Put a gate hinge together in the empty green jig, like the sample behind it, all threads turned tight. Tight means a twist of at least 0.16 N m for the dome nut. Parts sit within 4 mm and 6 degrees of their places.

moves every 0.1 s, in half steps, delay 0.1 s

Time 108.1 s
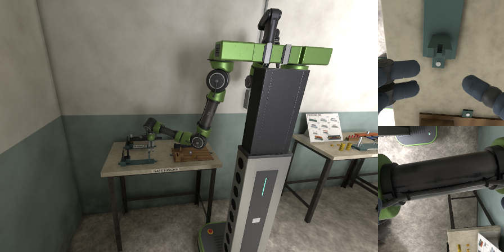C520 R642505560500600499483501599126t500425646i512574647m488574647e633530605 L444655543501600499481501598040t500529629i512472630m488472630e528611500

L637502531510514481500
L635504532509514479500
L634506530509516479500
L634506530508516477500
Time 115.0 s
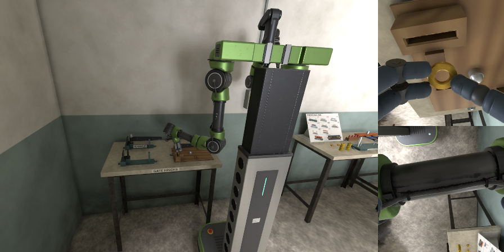C520 R643505560500600499483501599126t500425646i512574647m488574647e633530605 L492660556531595509502490599017t500518628i512483630m488484630e550613492

L366476465496486518500
L364478466496486518500
L366476465496486518500
L366476465496486518500
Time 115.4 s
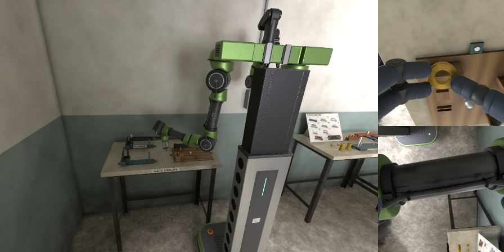C520 R643505560500600499483501599126t500425646i512574647m488574647e633530605 L468656550522597509496492600017t500518628i512483630m488484630e538613497

L367476467496486518500
L367478467496486518500
L367478467497488515500
L367476467497488515500
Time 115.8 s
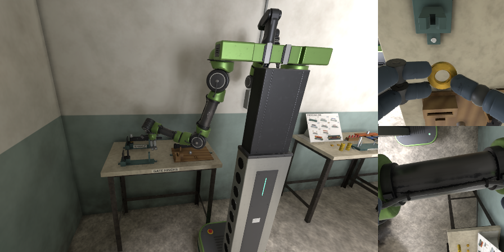C520 R643505560500600499483501599126t500425646i512574647m488574647e633530605 L445653544512599508488493599017t500518628i512483630m488484630e523610500

L368476466496490514500
L374478468496490514500
L390480473
L408484477499496507500
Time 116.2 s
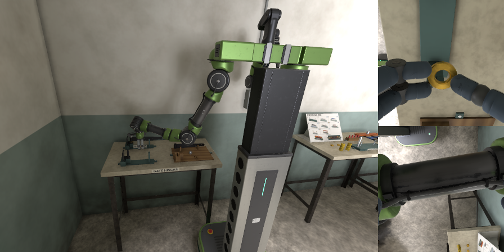C520 R642505560500600499483501599126t500425646i512574647m488574647e633530605 L422649539504600507482494598017t500518628i512483630m488484630e507604502

L423488480
L433494481
L444504485
L457510487t500497498i500501500
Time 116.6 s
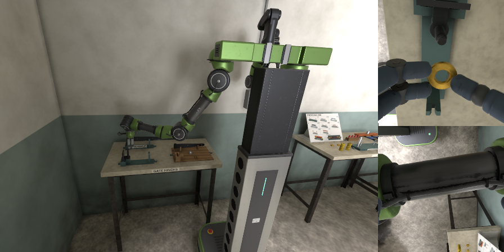C520 R642505560500600499483501599126t500425646i512574647m488574647e634530605 L407648535501600506481494598017t500518628i512483630m488484630e495598502

L473510492
hold
hold
hold
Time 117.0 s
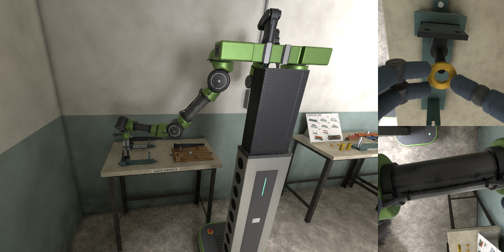C520 R642505560500600499483501599126t500425646i512574647m488574647e634530605 L401650534501600506481494598017t500517628i512482630m488484631e489594501

hold
hold
hold
hold
L504498500
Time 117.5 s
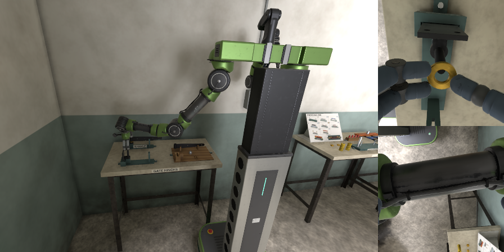C520 R642505560500600499483501599126t500425646i512574647m488574647e634530605 L401649534501600506481494598017t500517628i512482630m488484631e489594501

hold
hold
L504496498
hold
hold
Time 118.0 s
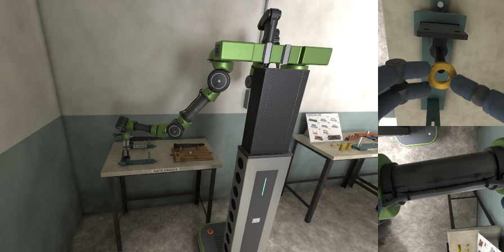C520 R643505560500600499483501599126t500425646i512574647m488574647e634530605 L401649534501600506481494598017t500517628i512482630m488484631e490594502

L502506499499498503500
L504516498498498505500
L504526500
L504530500
L502532499499500503500
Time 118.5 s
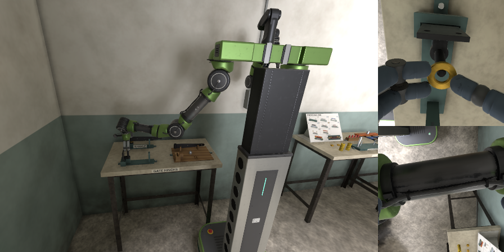C520 R642505560500600499483501599126t500425646i512574647m488574647e634530605 L401652534499600506480494598017t500517628i512482630m488484631e491595502

L502536499
L502544499
L504554498
L504550498
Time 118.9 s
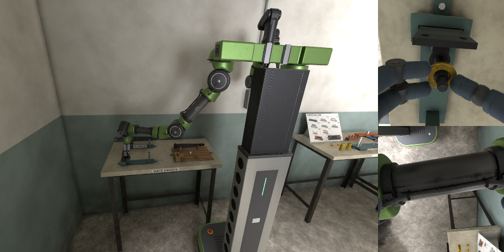C520 R642505560500600499483501599126t500425646i512574647m488574647e634530605 L401658534498600505480495598017t500517628i512482630m488484631e491595502

L504538498
L504520498
hold
hold
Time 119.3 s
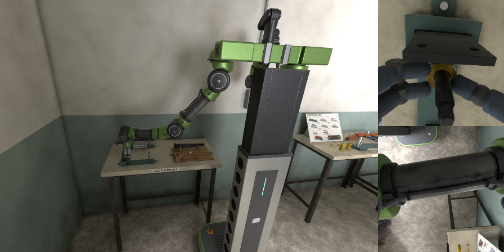C520 R642505560500600499483501598126t500425646i512574647m488574647e634530605 L401666534498600505480495598017t500517628i512482630m488484631e490594502

hold
Lt500499500i500501500m500501500
Lt500501500i500501500m500500501
Lt500502500i500498500m500498500
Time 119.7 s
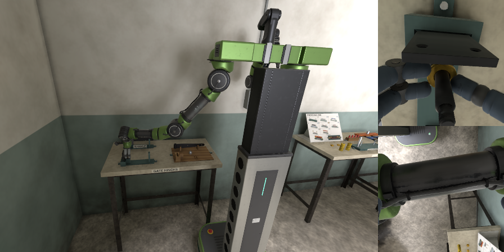C520 R642505560500600499483501599126t500425646i512574647m488574647e634530605 L401666534498600505480495598017t500517628i512482631m488484631e490594502

Lt500503500i500497500m500497500
Lt500504500i500495500m500495500
Lt500504501i500495500m500494500
Lt500504501
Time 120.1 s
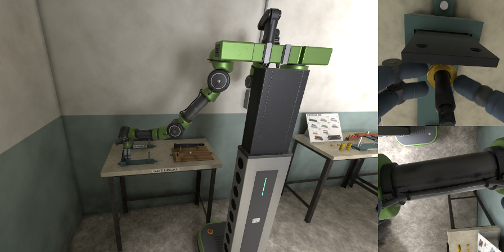C520 R642505560500600499483501599126t500425646i512574647m488574647e634530605 L401666534498600505480495598024t500521628i512479631m488480631e490594502

Lt500503501
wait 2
L509492500
L522484502
L544472510t500496501i500505500m500505500
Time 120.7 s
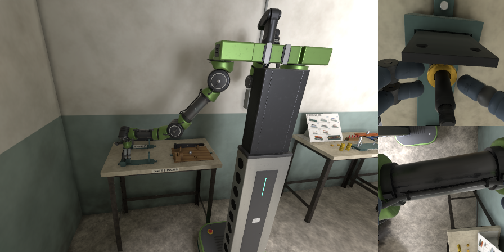C520 R642505560500600499483501599126t500425646i512574647m488574647e634530605 L401666534498600505480495598031t500524629i512476631m488477631e490594502

L571460519
L596452530t500495500i500505500m500505500
L613452542499500498500t500495498i500503499m500504499
L620458551496500497500t500499500i500501500m500501500
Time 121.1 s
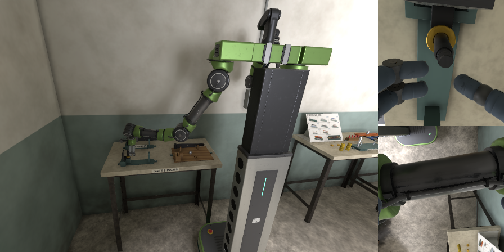C520 R642505560500600499483501599126t500425646i512574647m488574647e634530605 L411661537497600505480494598022t500520630i512481631m488481631e501601502

L622470559495500498500
L622482566494500497500
L620490572492500498500
L618498575492500498500
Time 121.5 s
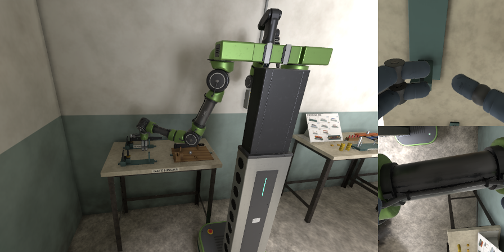C520 R643505560500600499483501599126t500425646i512574647m488574647e633530605 L431655547498600502480497598020t500519629i512481630m488482631e518608503

L617504578492500498500
L617508578491500496500
L618510580491500496500
L615510579491500496500
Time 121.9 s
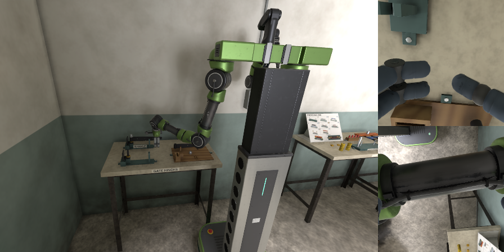C520 R643505560500600499483501599126t500425646i512574647m488574647e633530605 L451655560500600497480503598020t500519630i512481631m488482631e530611503

L615510579492500498500
L615510579492500498500
L615508579492500498500
L612508578494500497500
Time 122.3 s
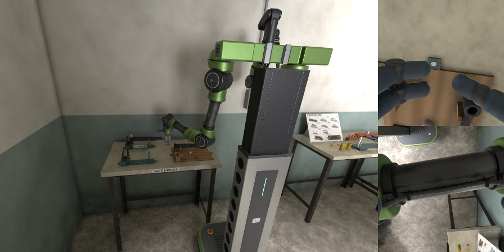C520 R643505560500600499483501598126t500425646i512574647m488574647e633530605 L470657574501600491480509598020t500519630i512481631m488482631e536612503

L608508574495500498500
L591508564496500497500
L571506548
L544502531
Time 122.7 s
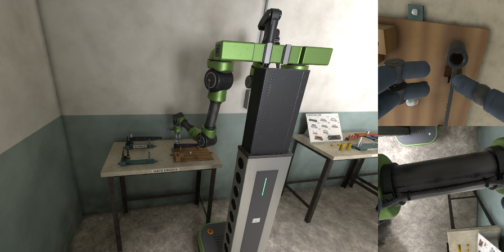C520 R643505560500600499483501598126t500425646i512574647m488574647e633530605 L488659587502599487480513597020t500519630i512481631m488482631e538612506

L523500513
hold
L502500499500500500500
hold
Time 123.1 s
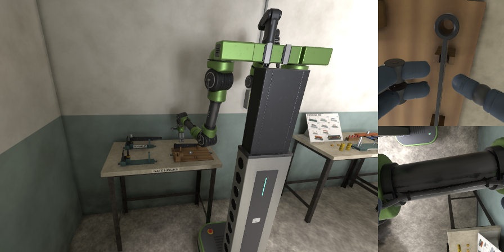C520 R643505560500600499483501598126t500425646i512574647m488574647e633530605 L494659591503599487480514597020t500519630i512481631m488482631e539612507

hold
L516502500
L530506502
L550514505
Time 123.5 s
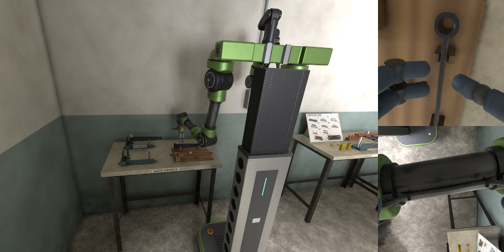C520 R643505560500600499483501599126t500425646i512574647m488574647e633530605 L495660591503599486480514597020t500519630i512481631m488482631e539612507

L560522506
L555532505
L540540503
L522542502
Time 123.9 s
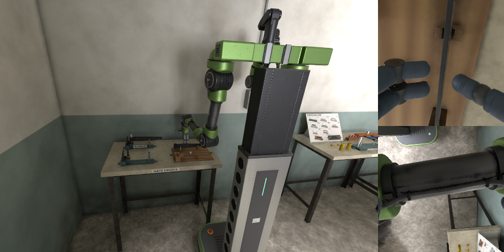C520 R643505560500600499483501599126t500425646i512574647m488574647e633530605 L504664593503599486480514597020t500519630i512481631m488482631e541612504

L509538500
L503526496
L501512497
hold
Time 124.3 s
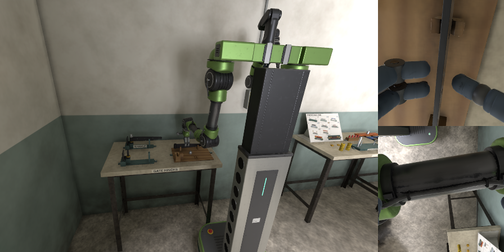C520 R643505560500600499483501598126t500425646i512574647m488574647e633530605 L506670593503599486480514597020t500519630i512481631m488482631e542612504

Lt500496500i500504500m500504500
Lt500495500i500505500m500505500
Lt500495500i500505500m500505500
Lt500495500i500505500m500505500
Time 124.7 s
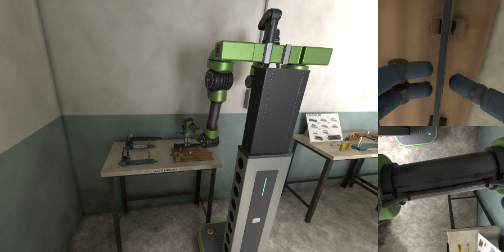C520 R643505560500600499483501599126t500425646i512574647m488574647e633530605 L506670593503599486480514597013t500516630i512485631m488486631e542612504

Lt500495500i500505500m500505500
Lt500495500i500505500m500505500
Lt500495500i500505500m500505500
Lt500499500i500505500m500500499
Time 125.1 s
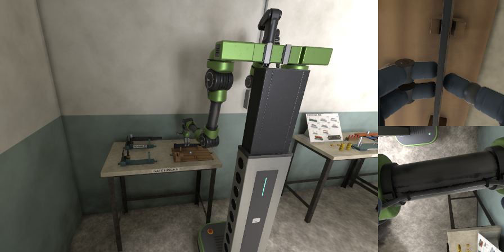C520 R643505560500600499483501599126t500425646i512574647m488574647e633530605 L506670593503599486480514597003t500510630i512490631m488490631e542612504

Lt500496497i500503498m500503498
Lt500489492i500507495m500509495
Lt500483486i500512491m500514491
Lt500483486i500513491m500514491
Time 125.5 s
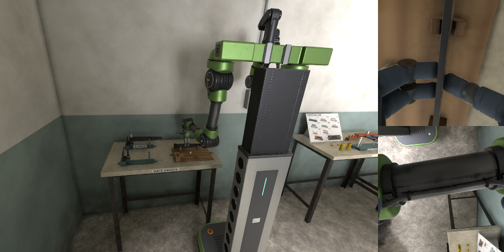C520 R643505560500600499483501599126t500425646i512574647m488574647e633530605 L506671593503599486480514597000t500509629i512492630m488492630e542612504

Lt500483487m500514491
L499488498t500484488i500513492m500514492
L501478497
L500464500
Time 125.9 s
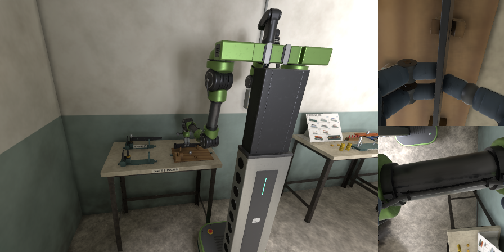C520 R643505560500600499483501599126t500425646i512574647m488574647e633530605 L506670593503599486480514597000t500508628i512492630m488492630e542612504

L502456499
L502454499
L501460497
L501472497
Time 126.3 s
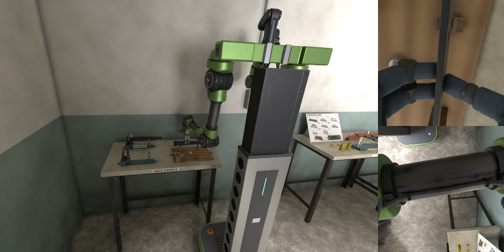C520 R643505560500600499483501599126t500425646i512574647m488574647e633530605 L506664593503599487480514597000t500508628i512492630m488492630e542612504

hold
hold
L500496500
hold
L499496498
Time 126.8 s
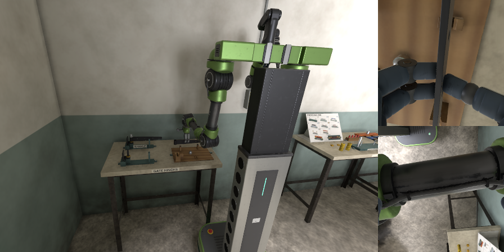C520 R643505560500600499483501599126t500425646i512574647m488574647e633530605 L506662593503599486480514597000t500508628i512492630m488492630e542612504

L490490490
L473482480
L449472464
L425466449
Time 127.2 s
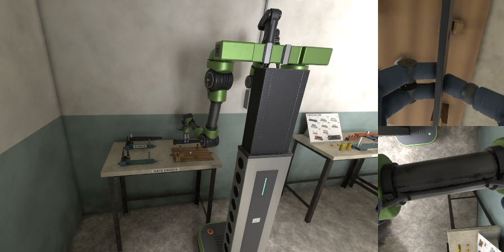C520 R643505560500600499483501599126t500425646i512574647m488574647e633530605 L504661592503599486480514597000t500508628i512492630m488492630e542612504

L406462435
L395464427
L390466425497500499500
L387470424t500485489i500514491m500514491
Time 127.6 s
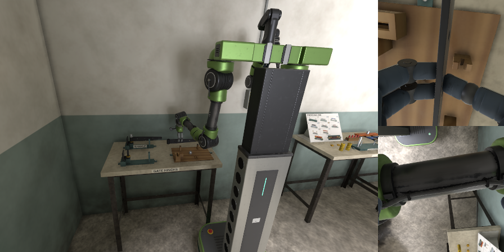C520 R643505560500600499483501599126t500425646i512574647m488574647e633530605 L490656582503599487480514597000t500508628i512492630m488492630e540612502

L387472424
L386472423498502501500
L387474424
L387472424
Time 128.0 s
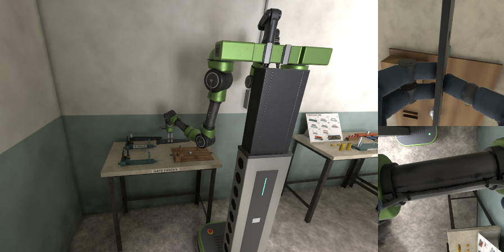C520 R643505560500600499483501599126t500425646i512574647m488574647e633530605 L470651569504599486480515597000t500508628i512492630m488492630e535612504

L387474424497500499500
L386472423
L389474424
L392474426
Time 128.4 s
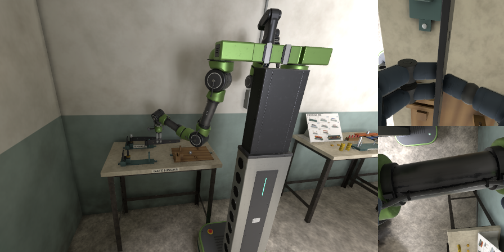C520 R642505560500600499483501599126t500425646i512574647m488574647e633530605 L451648556504599485481516597000t500508628i512492630m488492630e525610506

L407478436
L421480445
L437486454
L444490460
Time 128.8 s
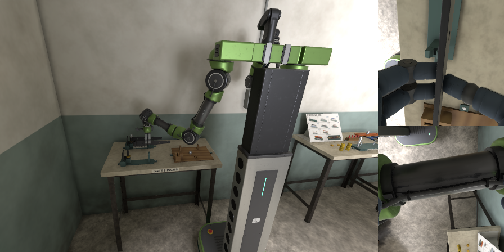C520 R642505560500600499483501599126t500425646i512574647m488574647e633530605 L433645545505599485481516597000t500508628i512492630m488492630e513606507

L455500467
L463506474
L479508482
hold
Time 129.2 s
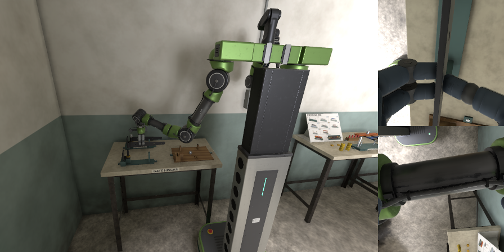C520 R642505560500600499483501599126t500425646i512574647m488574647e634530605 L425645539504599484481516597000t500508628i512492630m488492630e507604506

hold
hold
hold
hold
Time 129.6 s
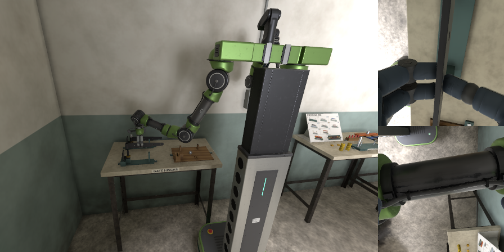C520 R642505560500600499483501598126t500425646i512574647m488574647e634530605 L423646538504599484481516597000t500508628i512492630m488492630e506603506

L504504500
L504514500498500501500t500485490
L506522499
L504522500
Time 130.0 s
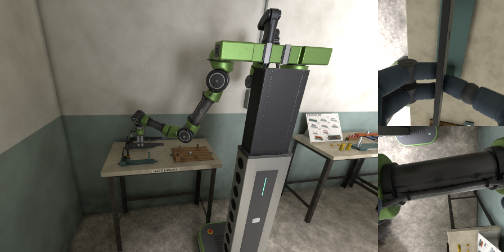C520 R642505560500600499483501599126t500425646i512574647m488574647e633530605 L423647538504599484481516597000t500508628i512492630m488492630e506604506

L504516500
L502510499
L504506498
L504506498
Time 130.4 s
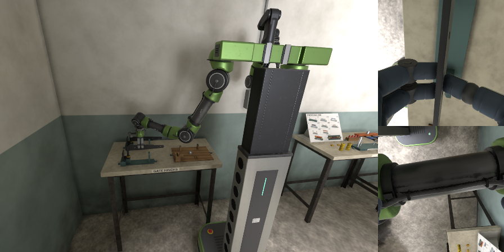C520 R642505560500600499483501599126t500425646i512574647m488574647e633530605 L424651538504599483481517597000t500508628i512492630m488492630e507604506

L504512498
L502520499
L501532497
L501538497
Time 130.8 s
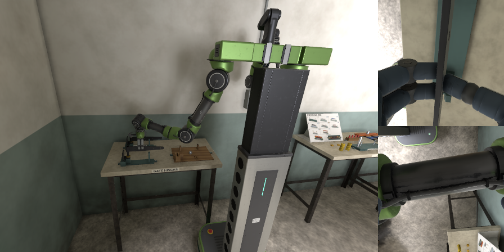C520 R642505560500600499483501599126t500425646i512574647m488574647e633530605 L424654538504599483481517597000t500508628i512492630m488492630e508604506

L501536497
L502526499
L502512499
hold
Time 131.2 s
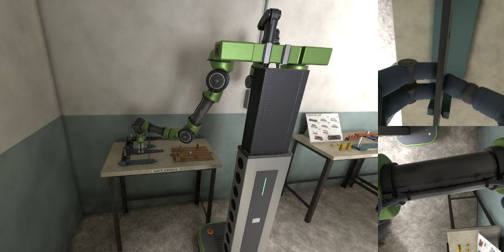C520 R642505560500600499483501599126t500425646i512574647m488574647e633530605 L423660538504599483481517597000t500508628i512492630m488492630e508604506

hold
hold
L502498499t500488493i500511493m500511493
Lt500496498i500504498m500504498
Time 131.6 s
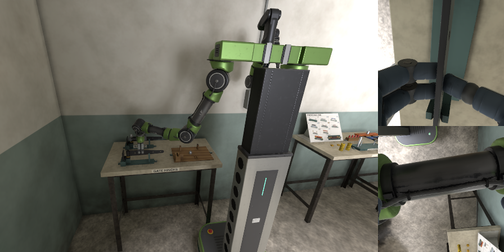C520 R642505560500600499483501599126t500425646i512574647m488574647e633530605 L423661538504599483481517597000t500508628i512492630m488492630e508604506

Lt500501500i500499500m500499500
Lt500502500i500498500m500498500
L502494499t500503499i500497499m500497499
L502494499t500504499i500496499m500496499
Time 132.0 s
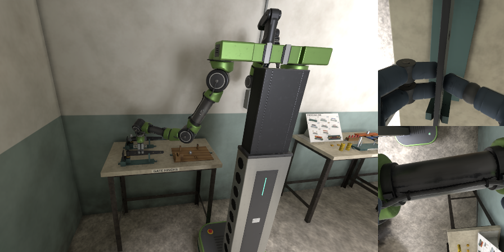C520 R643505560500600499483501599126t500425646i512574647m488574647e633530605 L423662538504599483481517597003t500510629i512490631m488490631e508604506

Lt500508500i500492500m500492500
L504496498i500494501
Lt500505501
hold
